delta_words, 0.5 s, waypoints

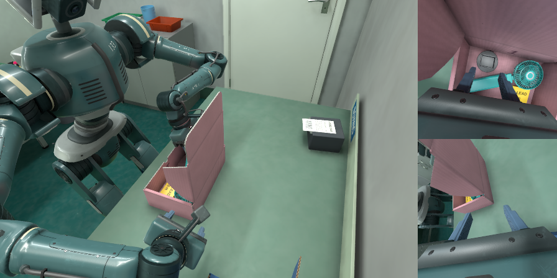R -88 525 294, 6 67 74, 87 33 -37, 70. L -74 584 592, 33 94 -13, -39 1 -92, 51. Base. Camera 676, -4 66 75, 100 6 0

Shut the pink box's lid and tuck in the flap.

R right 1 tipaway 0 close 1 L left 37 up 92 away 6 tipaway 6 cw 29 tipleft 12 close 51 B500500500
